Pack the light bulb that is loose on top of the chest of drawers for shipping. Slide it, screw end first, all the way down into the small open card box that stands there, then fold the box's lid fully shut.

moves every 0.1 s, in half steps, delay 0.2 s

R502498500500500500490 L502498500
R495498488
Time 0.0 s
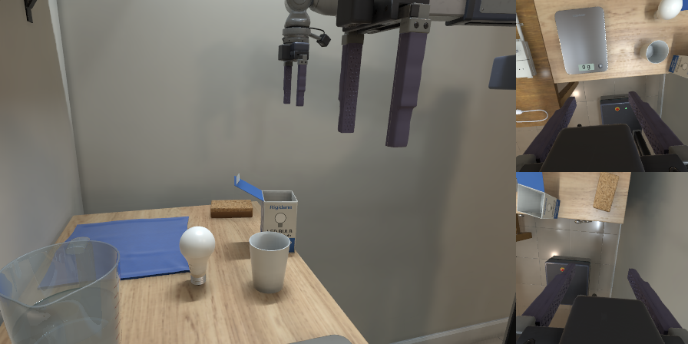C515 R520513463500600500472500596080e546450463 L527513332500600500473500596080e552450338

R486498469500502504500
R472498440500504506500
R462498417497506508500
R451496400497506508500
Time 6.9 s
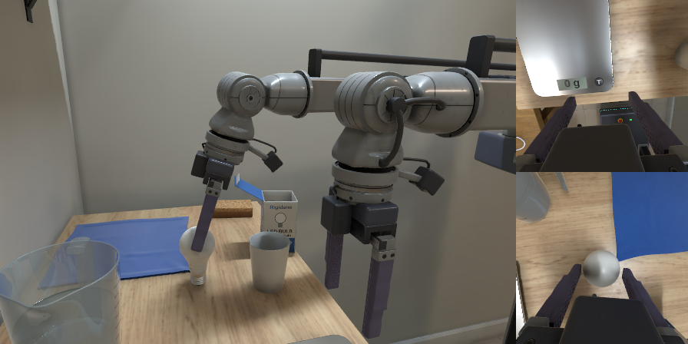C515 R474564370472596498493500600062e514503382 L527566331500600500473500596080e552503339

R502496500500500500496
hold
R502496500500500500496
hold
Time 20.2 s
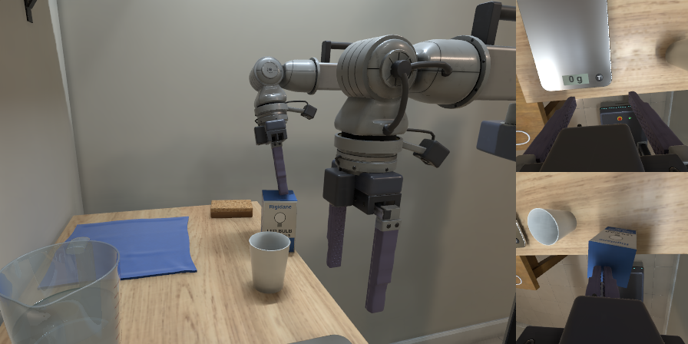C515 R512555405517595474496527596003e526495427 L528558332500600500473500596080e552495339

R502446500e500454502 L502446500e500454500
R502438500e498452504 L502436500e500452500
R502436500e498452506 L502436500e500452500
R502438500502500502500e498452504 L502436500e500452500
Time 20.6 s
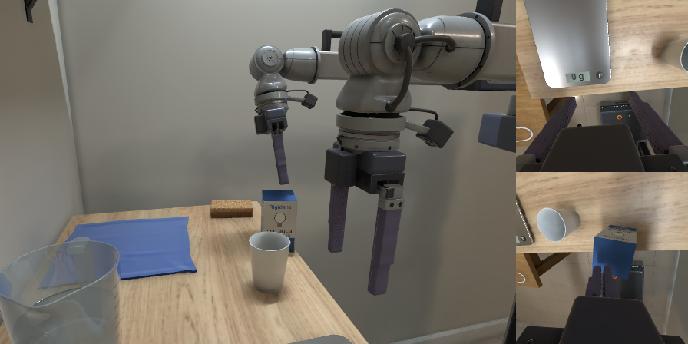C515 R512547405518595474496528596003e526487427 L528550331500600500473500596080e552487338

R502444500e502452500 L502442500e500452500
R502458500e504458494 L502454500e500458500
R502476500
hold
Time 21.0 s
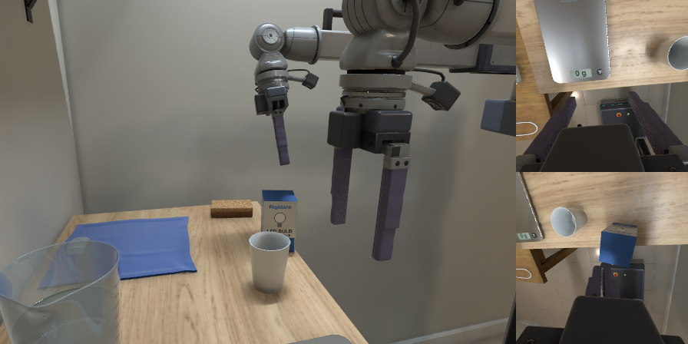C515 R512537405517595474496527596003e526477427 L528540331500600500473500596080e552477338

hold
hold
hold
R502496500500500500540
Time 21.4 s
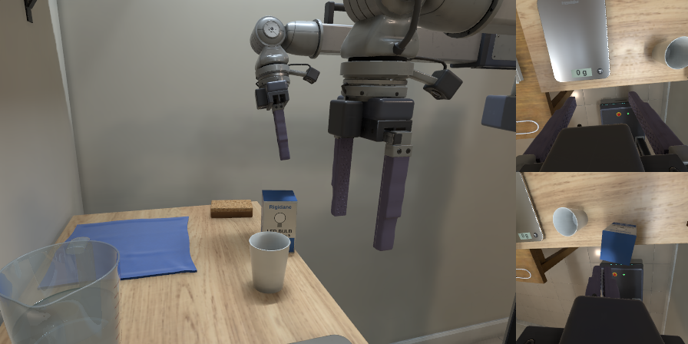C515 R512536405517595474496527596003e526477427 L528539331500600500473500596080e552477338

R502496500500500500540
R502496500500500500540
R502496500500500500540
R502496500500500500540
R502496500500500500540
R502496502500500500540
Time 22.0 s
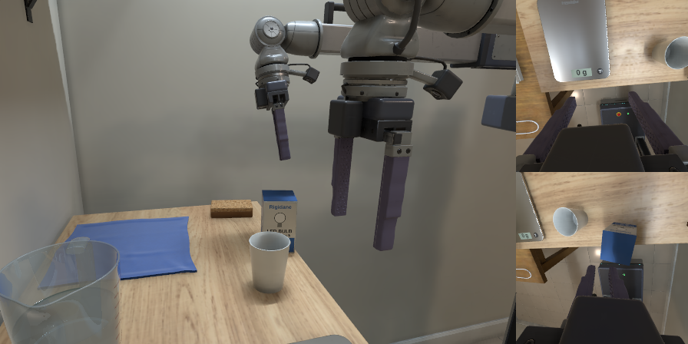C515 R512536405517595474496527596029e526477427 L527539331500600500473500596080e552477338

R502496502500500500540
R502498500500500500533
hold
hold
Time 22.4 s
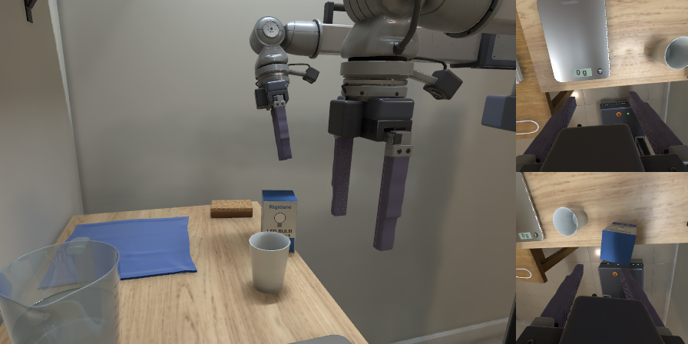C515 R512536405517595474496527596065e526477427 L527539331500600500473500596080e552477338

hold
hold
hold
hold
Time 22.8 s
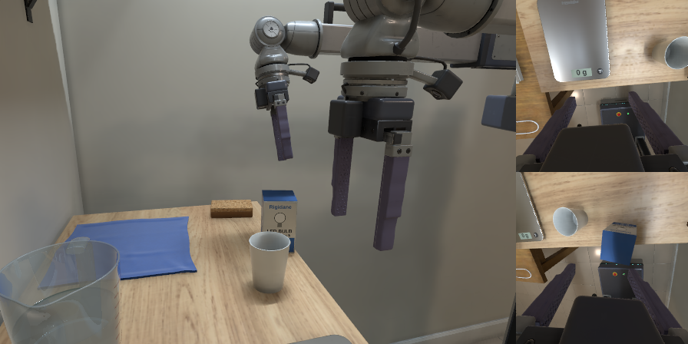C515 R512536405517595474496527596080e526477427 L528539331500600500473500596080e552477338

hold
hold
hold
hold
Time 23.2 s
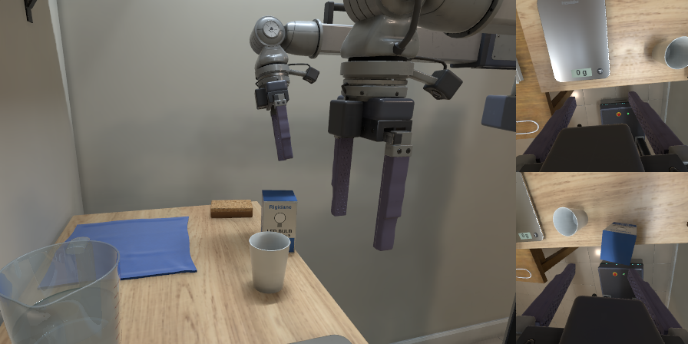C515 R512536405517595474496527596080e526477427 L528539331500600500473500596080e552477338

hold
hold
hold
hold
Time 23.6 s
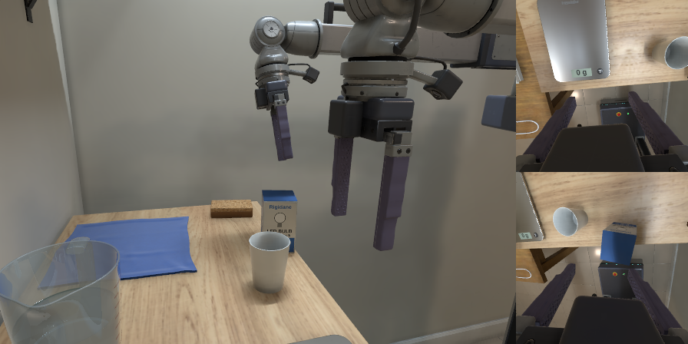C515 R512536405517595474496527596080e526477427 L528539331500600500473500596080e552477338

done
